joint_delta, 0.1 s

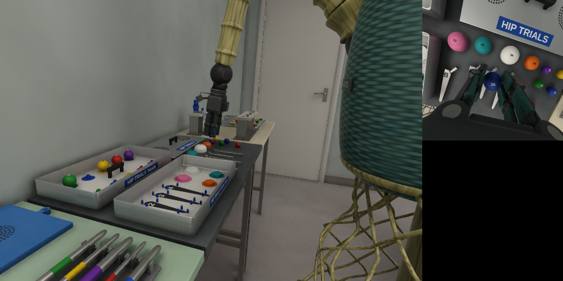R joints 141 13 -10 129 -51 -4 44, 571 -354 106, 13 -3 -99, -15 -99 1, 33. Torso joints 704. Base. Camera 403 613 320, 17 -95 -25, -98 -18 4

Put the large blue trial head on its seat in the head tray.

R485484553467530469515498 B500500500
